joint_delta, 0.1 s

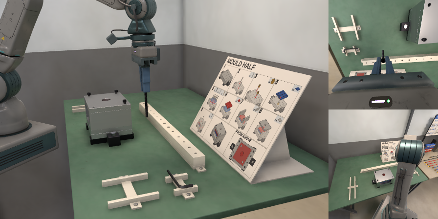R joints 59 23 -19 92 8 65 -40, 206 -493 1063, 0 -1 -100, 65 76 -1, 12. Torso joints 509. Base. Camera -532 -1006 1263, 82 50 -29, 51 -86 -3

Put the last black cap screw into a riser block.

R459415496599472486538488 B500500500
